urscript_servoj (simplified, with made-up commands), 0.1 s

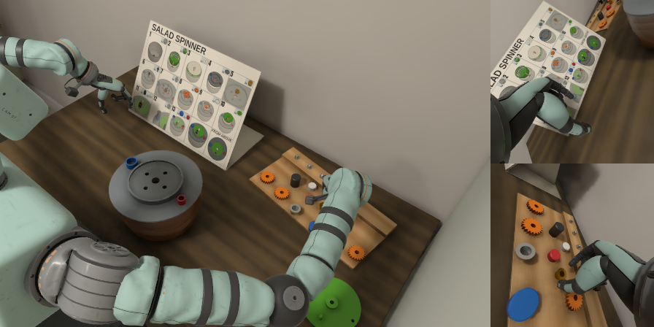R joints 54 58 -28 69 102 -73 -7, 637 -356 44, 0 0 -100, 82 58 0, 20, tips 13 17 104, 13 62 105, 5 37 62. L joints 63 90 -51 125 93 -59 43, 482 252 127, 0 0 -100, -86 51 0, 39, tips 13 -4 105, 13 -74 105, 5 -37 62. Torso joints 187. Base. Camera -8 -572 878, 54 40 -74, 62 -78 3
right: servoj([0.9422, 1.0144, -0.4900, 1.2050, 1.7822, -1.2790, -0.1205])
right: rq_move(191)
right: set_thumb([0.013, 0.017, 0.104])
right: set_index([0.013, 0.062, 0.105])
right: set_middle([0.005, 0.037, 0.062])
left: servoj([1.0958, 1.5742, -0.8956, 2.1793, 1.6195, -1.0262, 0.7519])
left: rq_move(133)
left: set_thumb([0.013, -0.004, 0.105])
left: set_index([0.013, -0.074, 0.105])
left: set_middle([0.005, -0.037, 0.062])
set_torso([0.187])
set_base([0.000, 0.000, 0.0000])

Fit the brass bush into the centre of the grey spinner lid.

right: servoj([0.9340, 0.9854, -0.4934, 1.1750, 1.7579, -1.2508, -0.1520])
left: servoj([1.0960, 1.5748, -0.8953, 2.1804, 1.6195, -1.0264, 0.7528])
left: rq_move(134)
left: set_index([0.013, -0.075, 0.105])
set_base([0.000, 0.000, 0.0002])
